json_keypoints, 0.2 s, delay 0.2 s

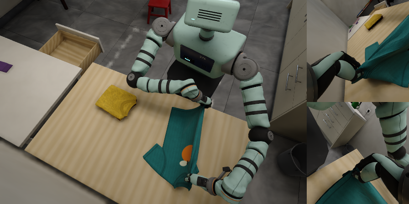R 260 157 129, -3 7 -100, -34 94 8, 0, tips 15 36 102, 18 49 105, 8 47 104. L 617 285 129, 5 -12 -99, -33 93 -13, 0, tips 14 -36 102, 17 -49 105, 3 -46 104. Base. Camera 739 179 995, -36 -27 -89, -57 82 -2
{"right": {"points": [262.9, 148.0, 249.1, 263.3, 147.2, 128.7, 256.5, 166.0, 130.2], "thumb": [14.8, 36.5, 102.2], "index": [18.3, 48.7, 104.8], "middle": [7.6, 46.9, 104.4]}, "left": {"points": [611.2, 299.9, 247.8, 613.5, 294.8, 127.5, 620.1, 276.1, 130.1], "thumb": [14.5, -35.6, 102.4], "index": [17.3, -49.1, 105.1], "middle": [2.5, -46.1, 103.8]}, "base": [0.0, 0.0, 0.000]}

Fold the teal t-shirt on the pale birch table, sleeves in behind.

{"right": {"points": [262.8, 141.6, 264.2, 261.9, 143.4, 143.8, 254.6, 161.9, 145.7], "thumb": [18.7, 67.6, 81.0], "index": [16.3, 23.7, 90.9], "middle": [4.3, 35.3, 97.9]}, "left": {"points": [604.3, 309.4, 262.6, 607.6, 300.7, 142.5, 614.8, 282.3, 145.7], "thumb": [18.2, -67.6, 81.3], "index": [16.3, -22.7, 90.6], "middle": [4.0, -35.2, 98.0]}, "base": [0.1, 0.0, 0.000]}
